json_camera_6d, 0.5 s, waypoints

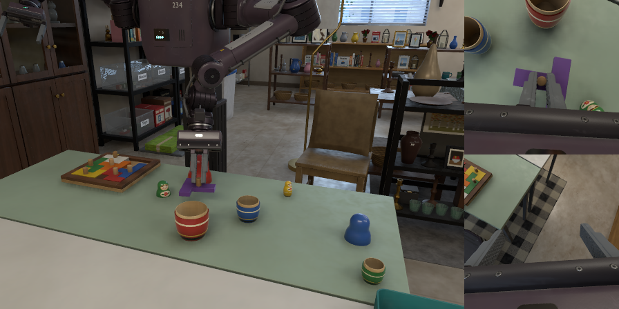R -745 -417 1234, -4 93 -37, -95 -14 -27, 110. L -84 61 886, -2 99 -16, -100 -1 2, 13. Base. Camera 446, 0 -93 -36
{"right": {"position": [-0.745, -0.417, 1.234], "rotation": [0.301, -0.347, -0.888, -0.953, -0.144, -0.267], "gripper": 0.110}, "left": {"position": [-0.084, 0.061, 0.886], "rotation": [-0.016, -0.156, -0.988, -1.000, -0.014, 0.018], "gripper": 0.013}, "base": [0.000, 0.000, 0.000]}

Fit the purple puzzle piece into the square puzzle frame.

{"right": {"position": [-0.745, -0.416, 1.234], "rotation": [0.302, -0.347, -0.888, -0.953, -0.145, -0.267], "gripper": 0.110}, "left": {"position": [-0.095, 0.042, 0.890], "rotation": [-0.092, -0.156, -0.983, -0.994, -0.042, 0.100], "gripper": 0.000}, "base": [0.000, 0.000, 0.000]}
